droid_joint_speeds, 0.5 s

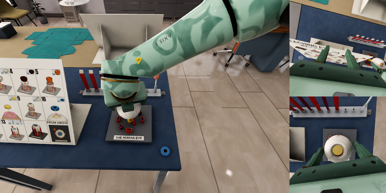R joints 129 -5 -120 101 -110 66 -106, 477 69 120, 39 6 -92, 24 -97 4, 93. L joints 138 72 -99 97 130 -113 62, 523 437 338, 42 1 -91, 0 -100 -2, 52. Torso joints 254. Base. Camera 182 3 487, 67 2 -74, 3 -100 0

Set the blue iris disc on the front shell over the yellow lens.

[0.16, 0.12, 0.11, 0.05, 0.16, 0.08, -0.18, 0.15, -0.01, -0.04, -0.01, 0.36, 0.03, 0.04, 0.31, 0.53, 0.000, 0.000, 0.000, 0.000]
